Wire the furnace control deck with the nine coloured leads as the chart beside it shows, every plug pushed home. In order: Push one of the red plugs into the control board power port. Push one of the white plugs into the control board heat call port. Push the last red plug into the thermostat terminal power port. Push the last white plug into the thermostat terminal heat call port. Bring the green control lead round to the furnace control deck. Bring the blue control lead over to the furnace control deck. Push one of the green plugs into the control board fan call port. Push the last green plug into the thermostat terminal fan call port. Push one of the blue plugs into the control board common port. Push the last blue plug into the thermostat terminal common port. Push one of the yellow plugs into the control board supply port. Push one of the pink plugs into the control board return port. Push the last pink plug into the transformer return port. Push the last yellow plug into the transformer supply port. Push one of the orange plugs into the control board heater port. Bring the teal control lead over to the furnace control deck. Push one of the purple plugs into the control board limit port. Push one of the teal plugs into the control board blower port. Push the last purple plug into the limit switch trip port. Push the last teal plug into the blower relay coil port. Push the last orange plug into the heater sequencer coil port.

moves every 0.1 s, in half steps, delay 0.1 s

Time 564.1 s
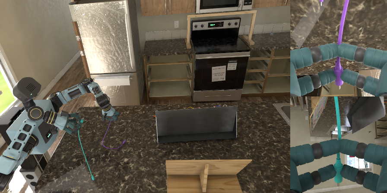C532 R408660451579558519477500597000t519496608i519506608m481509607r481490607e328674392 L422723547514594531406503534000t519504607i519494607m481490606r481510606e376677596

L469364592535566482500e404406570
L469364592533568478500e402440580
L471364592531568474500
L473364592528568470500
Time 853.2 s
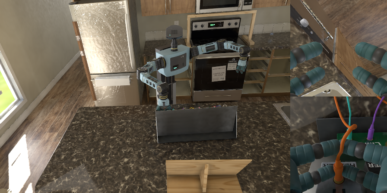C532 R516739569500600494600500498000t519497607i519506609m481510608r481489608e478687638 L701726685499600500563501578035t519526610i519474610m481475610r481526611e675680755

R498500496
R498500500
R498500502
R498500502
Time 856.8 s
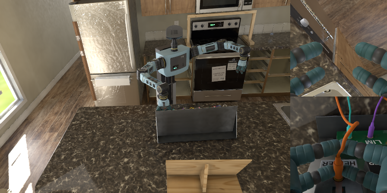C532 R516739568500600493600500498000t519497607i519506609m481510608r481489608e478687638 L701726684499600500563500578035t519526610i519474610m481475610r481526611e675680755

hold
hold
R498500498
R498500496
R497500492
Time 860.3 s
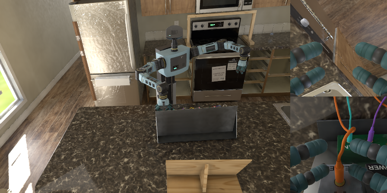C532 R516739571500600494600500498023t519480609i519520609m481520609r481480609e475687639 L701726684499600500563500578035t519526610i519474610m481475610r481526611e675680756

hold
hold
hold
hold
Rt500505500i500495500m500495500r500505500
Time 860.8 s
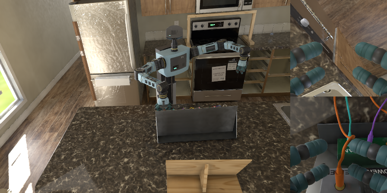C532 R516739573500600494600500498023t519480609i519520609m481520609r481480609e472687640 L701726684499600500563500578035t519526610i519474610m481475610r481526611e675680756

R500498504
Rt500505500i500495500m500495500r500505500
Rt500505500i500495500m500495500r500505500
R500498502t500505500i500495500m500495500r500505500
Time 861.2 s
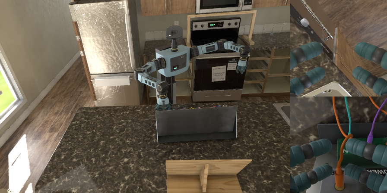C532 R516739574500600494600500498013t519485609i519515609m481515609r481485609e472687640 L701726684500600500563500578035t519526610i519474610m481475610r481526611e675680756

Rt500505500i500495500m500495500r500505500
Rt500505500i500495500m500495500r500505500
Rt500505500i500495500m500500499r500500499
Rt500505500i500495500m500501499r500500499
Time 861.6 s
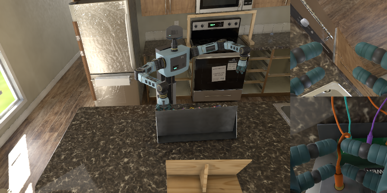C532 R516739574500600494600500498002t519491609i519510609m481511610r481489610e472687640 L701726684500600500563500578035t519526610i519474610m481475610r481526611e675680756

Rt500505500i500495500
Ri500496499
Rt500505496i500492494m500492496r500508496
Rt500508493i500487489m500487492r500512492
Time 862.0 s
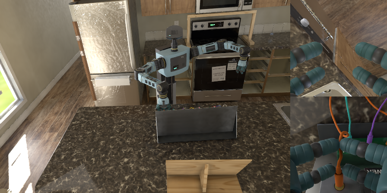C532 R516739574500600494600500498000t519494611i519509611m481512609r481488609e472687640 L701726684500600500563500578035t519526610i519474610m481475610r481526611e675680756

Rr500512492
R500498496t500508493i500487489m500489492r500511491
R499498492t500507494i500488490m500490493r500510492
R499498488t500508494i500487489m500489492r500512491
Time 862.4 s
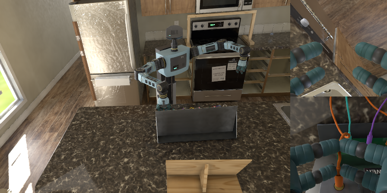C532 R516739574500600494600500498000t519495609i519507610m481509608r481491608e473687640 L701726684499600500563500578035t519526610i519474610m481475610r481526611e675680756

R498500484t500509492i500485487m500487489r500514489
R498502480t500510491i500483484m500485487r500516487
R498502476500500498500t500511489i500481482m500483485r500517484
Rt500512488i500480480m500482483r500518482
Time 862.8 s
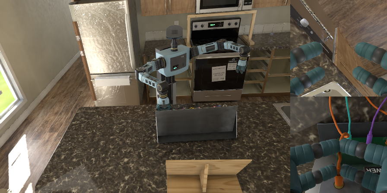C532 R516739573500600494600500498000t519495608i519507609m481508608r481491608e474687640 L701726685499600500563501578035t519526610i519474610m481475610r481526611e675680755

Rt500513488i500480479m500481482r500519481
R496502484
R497504490
R497504494
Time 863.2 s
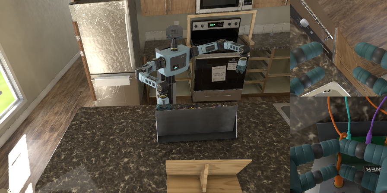C532 R516738573500600493600500499000t519496608i519506609m481508608r481492608e474687639 L701726685499600499563501578035t519526610i519474610m481475610r481526611e675680755

R498502498
hold
R498500498
hold
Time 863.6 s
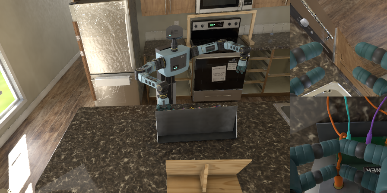C532 R516739573500600493600500498000t519496608i519506609m481508608r481492608e473687640 L701726684499600500563500578035t519526610i519474610m481475610r481526611e675680755

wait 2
R497500494
R497500490
R497500486
R496500484
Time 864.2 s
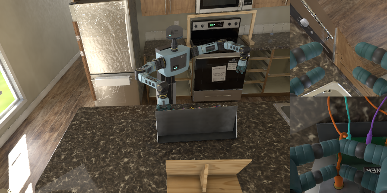C532 R516739573500600494600500498000t519496608i519506609m481508608r481492608e473687640 L701726684499600500563501578035t519526610i519474610m481475610r481526611e675680756

R498500482
R498502482
R496500484
R496500484
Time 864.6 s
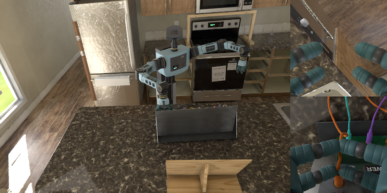C532 R516739572500600494600500498000t519496608i519506609m481508608r481492608e474687639 L701726684499600500563501578035t519526610i519474610m481475610r481526611e675680755

hold
hold
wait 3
R497502490
R498502496
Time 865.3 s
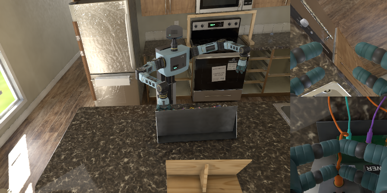C532 R516739572500600493600500498000t519496608i519506609m481507607r481492608e475687639 L701726685499600500563501578035t519526610i519474610m481475610r481526611e675680755

R498500500
R496500504
R496500504
hold
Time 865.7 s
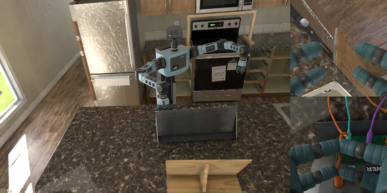C532 R516739572500600493600499498000t519496608i519506609m481507607r481492608e474687640 L701726684499600500563500578035t519526610i519474610m481475610r481526611e675680755

Rr500519482
hold
hold
R498500502t500512490i500482482m500485486r500515486
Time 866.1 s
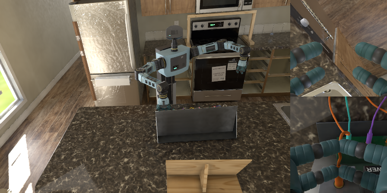C532 R516739573501600494600499498000t519496608i519506609m481506607r481494607e473687640 L701726684499600500563500578035t519526610i519474610m481475610r481526611e675680756

Rt500512489i500481481m500484485r500516485
Ri500481480m500484484
Rt500505494i500488488m500491491r500509491
Rt500490500i500505498m500506500r500494500
Rt500480502i500518501m500518503r500482503
Rt500481503i500522502m500521504r500479504
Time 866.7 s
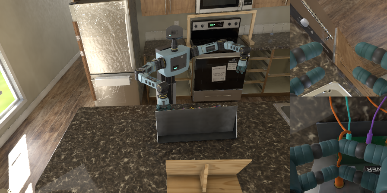C532 R516739573501600494600499498000t519494607i519506608m481507606r481493606e473687640 L701726684499600500563500578035t519526610i519474610m481475610r481526611e675680756

Rt500485503m500519504r500482504
Rt500494501i500508501m500509501r500492501
Rm500502500
hold
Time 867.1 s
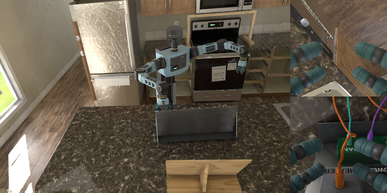C532 R516739573501600494600499498035t519474611i519526610m481526610r481474610e473687640 L701726684500600500563500578035t519526610i519474610m481475610r481526611e675680756

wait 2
R498496502
R499490506
R499478514
R499466526
R496458543
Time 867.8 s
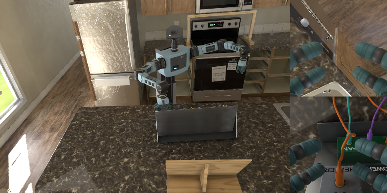C532 R516738573501600494600499498035t519474610i519526610m481526610r481474610e473687640 L701726684500600500563500578035t519526610i519474610m481475610r481526611e675680756

R491458553502500502500
R484474558506500501500
R475496553510500501500
R474516541510500501500
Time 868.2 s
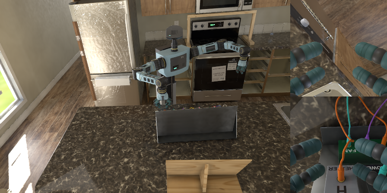C532 R515732580500600494600500498035t519474610i519526610m481526610r481474610e468687644 L701726684499600500563500578035t519526610i519474610m481475610r481526611e675680756

R475526527510500501500
R484522516
hold
R496504504
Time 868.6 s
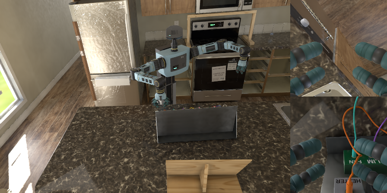C532 R511735585500600499600500498035t519474610i519526610m481526610r481474610e464689646 L701726684499600500563500578035t519526610i519474610m481475610r481526611e675680756

hold
hold
R489488509502500500500
R478474516504500498500
R459450530506500497500
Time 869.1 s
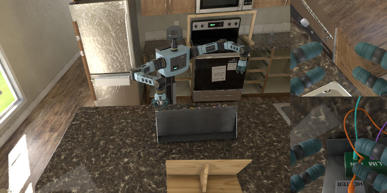C532 R510735586500600500600500498035t519474610i519526610m481526610r481474610e464689646 L701726684500600500563500578035t519526610i519474610m481475610r481526611e675680756

R440432544508500497500
R419424557506496497500
R402426566500494496500
R385444572494490497500
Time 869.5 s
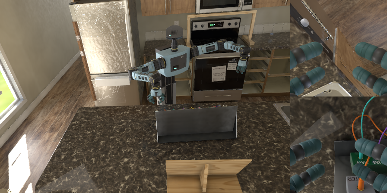C532 R502726591501600503600499499035t519474610i519526610m481526610r481474610e459690651 L701726684499600500563500578035t519526610i519474610m481475610r481526611e675680756

R377466577488486499500e437554587
R381492577490482501500
R397508575494480505500e454546583
R424520564503482506500e467524568
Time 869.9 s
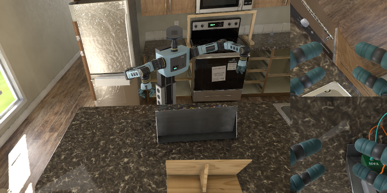C532 R484719602503600497600497506035t519474610i519526610m481526610r481474610e448697664 L701726684499600500563500578035t519526610i519474610m481475610r481526611e675681756

R451522551509484507500e477506551
R473516533
hold
R495502509
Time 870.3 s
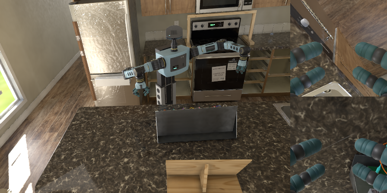C532 R474722611501600499599499515035t519474610i519526610m481526610r481474610e444700674 L701726684499600500563500578035t519526610i519474610m481475610r481526611e675680755

hold
hold
hold
hold
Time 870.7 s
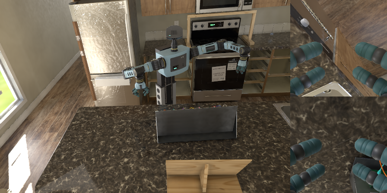C532 R473723612500600500599500516035t519474610i519526610m481526610r481474610e443700674 L701726684500600500563500578035t519526610i519474610m481475610r481526611e675680755

hold
hold
hold
hold
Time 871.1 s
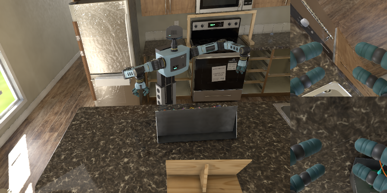C532 R473723612500600500599500516035t519474610i519526610m481526610r481474610e443700674 L701726684500600500563500578035t519526610i519474610m481475610r481526611e675680756

hold
hold
hold
hold
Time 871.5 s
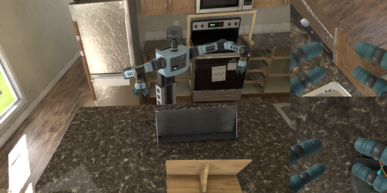C532 R473723612500600500599500516035t519474610i519526610m481526610r481474610e443700674 L701726684500600500563500578035t519526610i519474610m481475610r481526611e675680756

done
